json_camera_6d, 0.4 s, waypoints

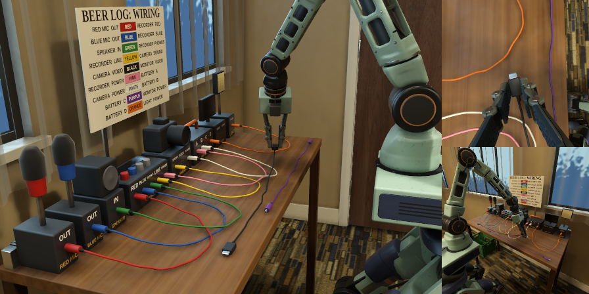R 173 -20 1407, 7 78 62, 99 1 -13, 20. Base. Camera 480, -3 -95 -30
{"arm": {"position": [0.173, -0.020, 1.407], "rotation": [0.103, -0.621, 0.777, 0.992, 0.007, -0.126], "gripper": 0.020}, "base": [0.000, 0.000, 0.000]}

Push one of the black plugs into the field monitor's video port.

{"arm": {"position": [0.123, -0.049, 1.451], "rotation": [-0.334, -0.586, 0.738, 0.939, -0.135, 0.317], "gripper": 0.000}, "base": [0.000, 0.000, 0.000]}
